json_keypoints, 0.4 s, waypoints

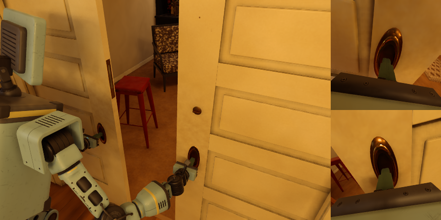R 528 -598 811, 99 0 -15, 0 -100 1, 0. L 529 30 758, 98 0 -19, 0 -100 0, 0. Camera -305 -882 1676, 75 39 -54, 46 -89 -1
{"right": {"points": [409.2, -598.3, 829.7, 527.8, -588.0, 811.2, 527.8, -608.0, 811.4]}, "left": {"points": [411.5, 29.8, 781.1, 529.3, 19.9, 758.0, 529.3, 39.9, 758.0]}}

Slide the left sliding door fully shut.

{"right": {"points": [425.7, -598.1, 830.7, 544.2, -587.9, 812.1, 544.3, -607.9, 812.2]}, "left": {"points": [427.1, 23.6, 781.8, 544.8, 12.2, 758.6, 545.0, 32.6, 758.6]}}
